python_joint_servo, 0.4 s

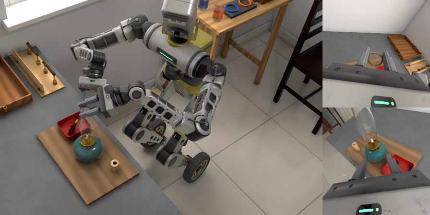R joints 65 32 -48 114 -128 74 28, 524 -36 930, 65 51 -56, 62 -79 0, 55. L joints 84 28 -53 90 -119 60 26, 617 40 1055, 74 -55 -38, -57 -82 8, 38. Torso joints 236. Base. Camera 1226 854 2197, -54 -41 -74, -67 73 9
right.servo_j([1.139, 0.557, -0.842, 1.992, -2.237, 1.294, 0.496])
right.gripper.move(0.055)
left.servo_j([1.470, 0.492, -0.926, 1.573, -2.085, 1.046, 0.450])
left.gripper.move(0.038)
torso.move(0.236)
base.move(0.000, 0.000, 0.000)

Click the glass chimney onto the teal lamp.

left.servo_j([1.406, 0.512, -0.940, 1.609, -2.127, 1.002, 0.463])
left.gripper.move(0.029)
